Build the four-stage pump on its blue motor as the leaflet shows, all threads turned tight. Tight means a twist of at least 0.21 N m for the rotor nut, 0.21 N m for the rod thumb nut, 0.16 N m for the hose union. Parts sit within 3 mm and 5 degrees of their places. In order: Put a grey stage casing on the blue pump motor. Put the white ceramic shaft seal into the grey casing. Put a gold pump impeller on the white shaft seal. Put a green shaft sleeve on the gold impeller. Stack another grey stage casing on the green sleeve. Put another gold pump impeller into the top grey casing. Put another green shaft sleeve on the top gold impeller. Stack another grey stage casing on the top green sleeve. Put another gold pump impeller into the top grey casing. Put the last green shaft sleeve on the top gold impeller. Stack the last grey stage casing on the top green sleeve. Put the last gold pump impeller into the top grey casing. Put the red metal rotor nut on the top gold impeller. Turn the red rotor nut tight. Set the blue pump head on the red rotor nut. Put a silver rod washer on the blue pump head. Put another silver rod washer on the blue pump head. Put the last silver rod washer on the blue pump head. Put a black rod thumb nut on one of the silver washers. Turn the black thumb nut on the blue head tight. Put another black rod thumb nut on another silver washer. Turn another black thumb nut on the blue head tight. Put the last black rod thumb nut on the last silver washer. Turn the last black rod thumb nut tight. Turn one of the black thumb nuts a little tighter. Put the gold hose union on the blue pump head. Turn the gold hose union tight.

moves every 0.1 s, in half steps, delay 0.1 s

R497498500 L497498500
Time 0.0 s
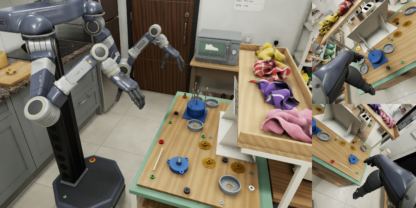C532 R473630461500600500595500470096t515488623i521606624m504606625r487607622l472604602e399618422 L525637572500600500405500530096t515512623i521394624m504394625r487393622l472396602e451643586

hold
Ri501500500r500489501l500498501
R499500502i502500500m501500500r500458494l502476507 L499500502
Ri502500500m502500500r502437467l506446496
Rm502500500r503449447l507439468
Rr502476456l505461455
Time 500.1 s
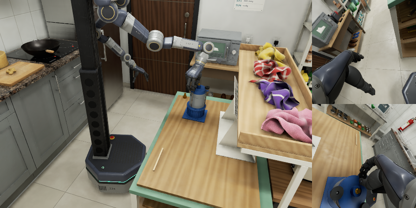C532 R557657547500600500430500428018t513530624i524561625m505565626r490543556l478542551e499597575 L471715685500600500403500474096t515512623i521394624m504394625r487393622l472396602e391610666

R496498499
Rt511525491m500486494
Rt505512497i499495499m500493498
R494498501t500499500i500501500m500501500
R493498502501500498500t500498500i500502500m500502500
R494498501501498498500t500498500i500503500m500503500
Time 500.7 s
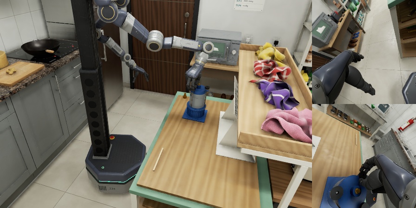C532 R557657547500600500431500428022t513528624i525563625m505566626r490543556l478542551e498598575 L471715685500600500403500474096t515512623i521394624m504394625r487393622l472396602e391610665

R496498502500498500500t501497500i500504500m500504500
R497498500500498500500t501495500i499506500m500505500r500499502l500499501
Rt501495500i499507500m501503500r500500504l501498505
Rt501497500i499504500r500499504l500499504
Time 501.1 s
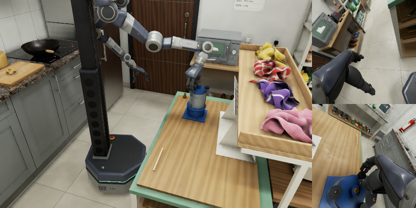C532 R557657547500600500432500427032t514523624i524569625m505571626r490542558l478541552e498599575 L471715685500600500403500474096t515512623i521394624m504394625r487393622l472396602e391610665

Rr501497504l501498504
Rt501500500r500497504l501498503
Rt501502500i500499500m500498499r500499505l501499504
R497498500500484500500t501504500m500497499
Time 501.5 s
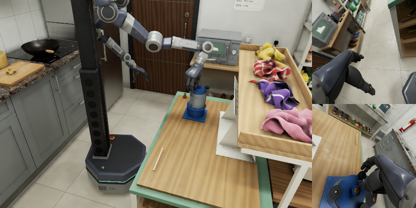C532 R557657547500600500432500427033t515523624i524571625m506570626r490540564l479538558e498599575 L471715685500600500403500474096t515512623i521394624m504394625r487393622l472396602e391610665

R497498500500460500500t500501500i500500501m500498499
R497500500500432500500t500504500i500499500m500498500
R497500500500410500500t501512497i499494498m500494498r500500498l500501498
R497498500500412500500t500501500i500498499m501500500r500500501l500500501
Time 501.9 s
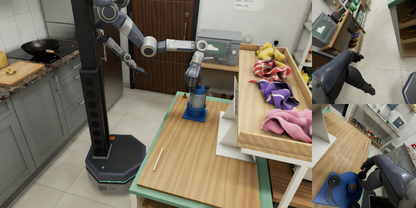C532 R557657547500600501473501404025t516528624i523569625m506566625r490540565l479539559e486611578 L471715685500600500403500474096t515512623i521394624m504394625r487393622l472396602e391610665

R496498499500430500500t499497501m500502501r500500501l500500501
R497498497498458499500i501501501m500503501
Ri500500501
R500500500500498500500
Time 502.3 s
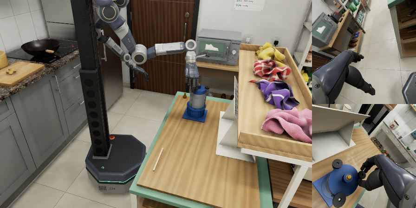C532 R556657547500600500507500400028t515525625i524568625m506568625r490540566l478539560e477618576 L471715685500600500403500474096t515512623i521394624m504394625r487393622l472396602e391610665

Rt500504499i500499500m500498500
Rt500507499i500495500m500495500
Ri500495500
Rt500501500i500495500m500498500
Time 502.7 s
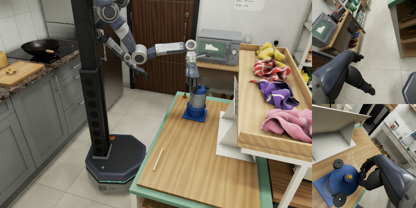C532 R557657547500600500507500400022t515528624i524565626m506566626r490540566l478539560e477618576 L471715685500600500403500474096t515512623i521394624m504394625r487393622l472396602e391610665

Rt501506499i499497499m500497499
Rt502517494i499492497m500492496r500500497l501500498
Rt502524492i498489496m499489495
R498498499500516500500t502519493i499491497m500491496r500500497l501500497
R498498499500540500500t502519494i498490497m500491497r500500497l501500497
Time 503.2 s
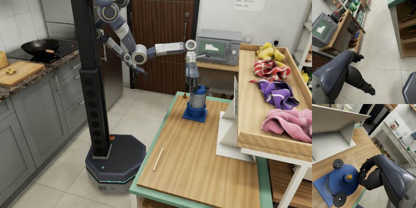C532 R557657547500600500502500400019t514530624i524564625m506564625r490540563l479539558e478618577 L471715685500600500403500474096t515512623i521394624m504394625r487393622l472396602e391610665

R497498497500554500500t503521493i498489497m500490497r500500497
R497498497500556500500t505524491i498488496m499488495r500500497l500500498
R496498499500556500500t507527490i497487496m499487495r500500497l500500498
R496498499500556500500t509527490l500500498
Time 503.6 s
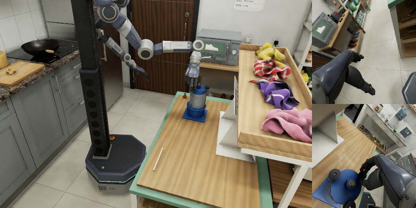C532 R557657547500600500462500407017t509531623i525563625m506564625r490540560l479539555e489609578 L471715685500600500403500474096t515512623i521394624m504394625r487393622l472396602e391610665

R496498499501556498500t511526490r500501497l500501498
R496498499503556500500t514526490m499487494l500501498
R494496501502540501500
R494498501500518500500t516527490r500501499l500501499
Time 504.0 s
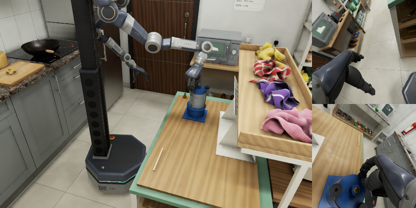C532 R557657547500600500431500427017t508531623i524562625m506564625r490541557l479540552e498598575 L471715685500600500403500474096t515512623i521394624m504394625r487393622l472396602e391610665

hold
hold
Rt511518495i498492498m499491497
Rt502504499i500498499m500498499
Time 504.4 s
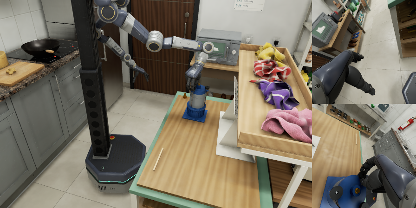C532 R557657547500600500430500429017t508531623i524562625m506564625r490542557l478541552e499598575 L471715685500600500403500474096t515512623i521394624m504394625r487393622l472396602e391610666

R496498499500500500500t499499500i500501500m500501500
R497498500500496500500t500498500i500502500m500503500
Rt500497500i500503500m500504500
Rt501494500i500505500m500505500r500499501l500499501
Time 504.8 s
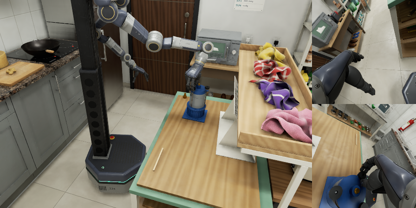C532 R557657547500600500431500427023t507528623i524565625m506567625r490542557l478541552e498599575 L471715685500600500403500474096t515512623i521394624m504394625r487393622l472396602e391610665

Rt504494500i499507500r500499502l501498503
Rt506496500i499504500r500499506l501499505
Rt505499501
Rt504500501l500500502
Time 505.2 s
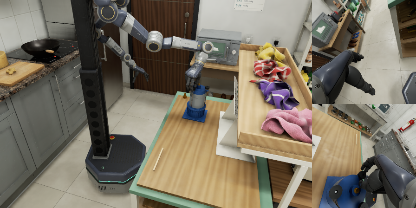C532 R557657547500600500431500427033t513523624i523570625m506570625r490540562l479539556e498598575 L471715685500600500403500474096t515512623i521394624m504394625r487393622l472396602e391610665

R496496499r500500502l500500502
R496486499r500500502
R497474500l500500502
R502462501r500500502l500500502
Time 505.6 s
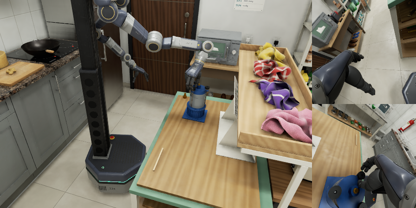C532 R557654547500600500431500427033t515523624i523570625m506570625r490540564l479539558e498599576 L471715685500600500403500474096t515512623i521394624m504394625r487393622l472396602e391610665

R503460500500498500500
R504470501500490500500
R504484501500480500500
R506490502500472500500
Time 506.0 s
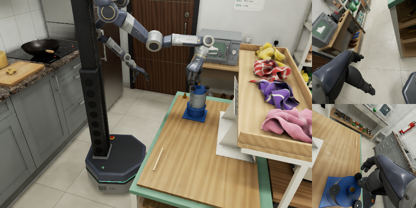C532 R558648547500600500437500422033t515523624i523570625m506570625r490540566l479539559e497599577 L471715685500600500403500474096t515512623i521394624m504394625r487393622l472396602e391610665

R509490502500468500500
R510492500500464500500
R512492502500464500500
R512492502500466500500e485514509
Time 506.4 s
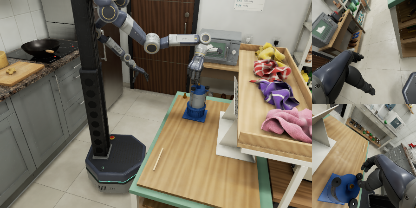C532 R561646548500600500459500409033t515523624i523570625m506570625r490540566l479539559e494603578 L471715685500600500403500474096t515512623i521394624m504394625r487393622l472396602e391610665

R513492503500466500500
R513492503500464500500
R512492502500464500500
R512494502500466500500
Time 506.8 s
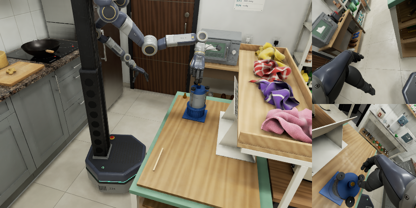C532 R564645549499600500485500401033t515523624i523570625m506570625r490540566l479539559e490607579 L471715685500600500403500474096t515512623i521394624m504394625r487393622l472396602e391610665

R512496502500466497500
R512498502501466498500
R513498503500464500500
R513498503500464500500
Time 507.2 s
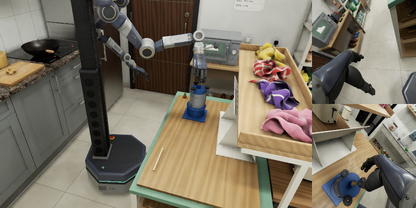C532 R567644549500600500512500401033t515523624i523570625m506570625r490540566l479539559e487610578 L471715685500600500403500474096t515512623i521394624m504394625r487393622l472396602e391610665

R512502502500466500500
R512502502501466498500
R512502502500466497500
R512504502498466499500
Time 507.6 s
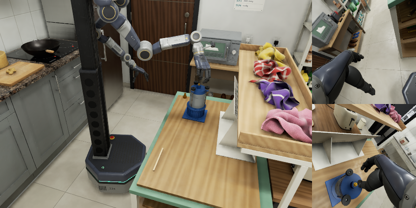C532 R571645550500600500538500407033t515523624i523570625m506570625r490540566l479539559e484614576 L471715685500600500403500474096t515512623i521394624m504394625r487393622l472396602e391610665

R512506502500464500500
R514506501500464500500
R512506502500466500500
R512506502501466498500
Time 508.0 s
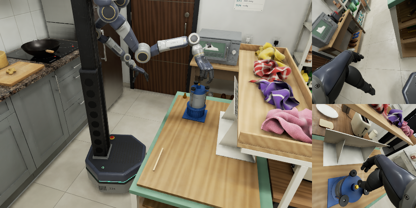C532 R574646550500600500561500421033t515523624i523570625m506570625r490540566l479539559e481616574 L471715685500600500403500474096t515512623i521394624m504394625r487393622l472396602e391610665

R510508500501466498500
R507510501500466500500
R507508501500468500500
R504506501501476498500
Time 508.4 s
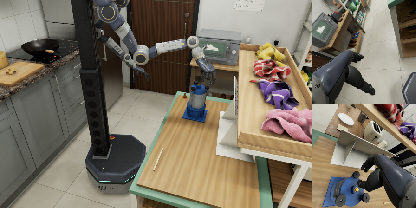C532 R576648551500600500580500439033t515523624i523570625m506571625r490540566l479539559e479618571 L471715685500600500403500474096t515512623i521394624m504394625r487393622l472396602e391610665

R504508501501484498500
R504520501500490500500
R504532501
R502534501
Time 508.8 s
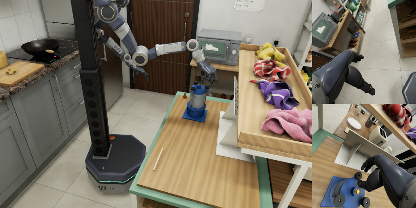C532 R578653551500600500584500446033t515523624i523570625m506571625r490540566l479539559e479618570 L471715685500600500403500474096t515512623i521394624m504394625r487393622l472396602e391610665

R500528500
R498514499
hold
hold
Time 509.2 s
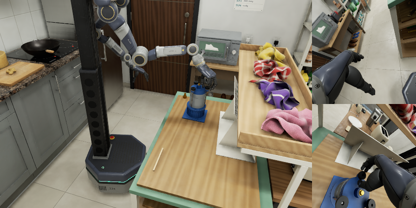C532 R578657551500600500584500446033t515523624i523570625m506571625r490540566l479539559e478619570 L471715685500600500403500474096t515512623i521394624m504394625r487393622l472396602e391610665

hold
R497498500500486500500t501503499m500499500
R497498500500468500500t501510498i500496499m500496499r500500499l500500499
R497500500500452500500t500503500i500499500m500499500r499500500l501500500
R497500497501440498500t501509498i500496499m500496499r500500499l500500499
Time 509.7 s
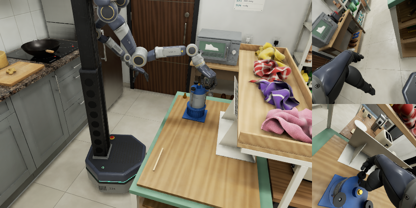C532 R578657551499600500592500461025t516528623i523568625m506568625r490540565l478539559e477619569 L471715685500600500403500474096t515512623i521394624m504394625r487393622l472396602e391610665

R500498497501446498500t501515496i499493499m500493498r500500497l501500497
R500498497501460498500t499497501i500500501m500500501r500500501l500500501
R500496497500478497500t498495501
Rt497494501i501503501m500504501l500500502
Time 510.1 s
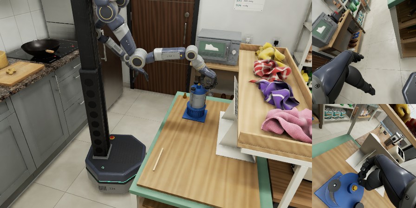C532 R578657551501600500600499496026t516526624i523567625m506567625r490540565l479539559e477620564 L471715685500600500403500474096t515512623i521394624m504394625r487393622l472396602e391610665

Rt498497500m500502500
Rt499505500i500495500m500495500
Rt500506500i500494500m500495500
Rt500506500i500493500m500495500
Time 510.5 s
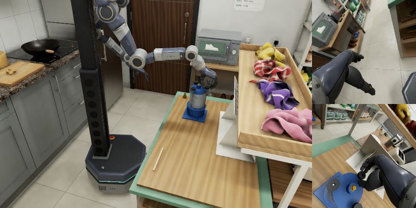C532 R578657551501600500600499496023t514527625i524565626m506565625r490540566l479539560e477620564 L471715685500600500403500474096t515512623i521394624m504394625r487393622l472396602e391610665

Rt501500500i500498500m500495500
R499500502t501502499i500497499m500499499
Rt501513497i499492498m500495498r500500499l500500499
Rt502523493i498488496m500492496r500500497l500500497
Rl501500497
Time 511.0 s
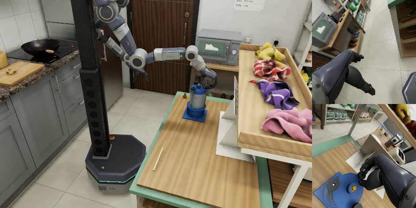C532 R578657551501600500600499496019t514529624i524563626m506563625r490540565l479539559e477620564 L471715684500600500403500474096t515512623i521394624m504394625r487393622l472396602e391610665

R497498500500504500500i498488496m499491497r500500497
R497498500500526503500t503521493r500500497l501501498
R497500500500550503500l501500498
R497500500500562500500t505521493m500491496r500500497l500500498
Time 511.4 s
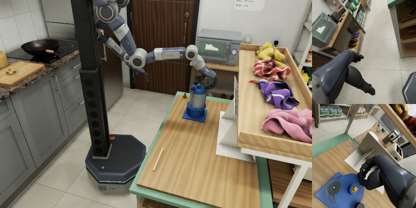C532 R578657551500600501597501477018t511530624i525562626m506563625r490540561l479540555e477620566 L471715685500600500403500474096t515512623i521394624m504394625r487393622l472396602e391610665

R497498500498564499500t507523492i497487496m500489495r500500497l500500498
R498498499500564500500t509526491i497486495m500487494l500500498
R498498499500564500500t510528489i497485494m499485493r500501497l500501498
R498498499500564500500t511529490i497485495l500501498
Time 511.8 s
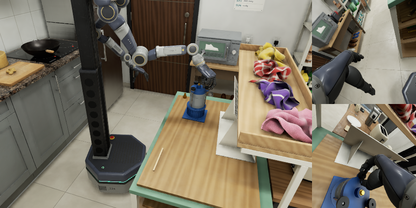C532 R578657551500600500576500435018t509530624i525561625m507563625r490540558l479540553e480618571 L471715685500600500403500474096t515512623i521394624m504394625r487393622l472396602e391610665

R498498499500560500500t512529489
R497498500500538500500t513529489r499501499l500501499
R496498499500516500500
Rt515529489r500502499
